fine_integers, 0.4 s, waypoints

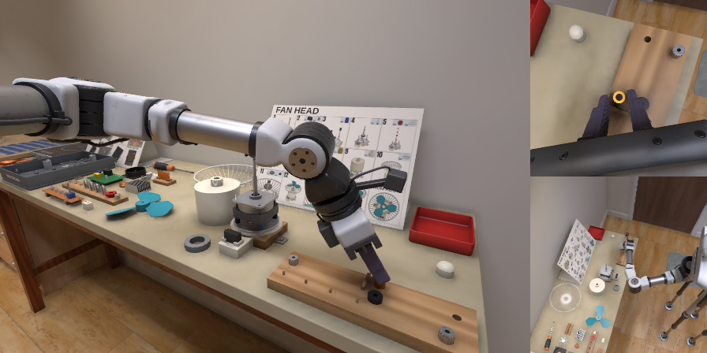R 729 -255 854, 26 -43 -87, -86 -50 0, 26. Base. Camera 314 -320 1140, 79 52 -32, 54 -84 -3
72880,-25507,85397,24360,-14008,6584,2620,0,0,0

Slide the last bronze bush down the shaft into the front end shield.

73288,-26245,84144,24352,-13978,6621,2620,15,-11,0
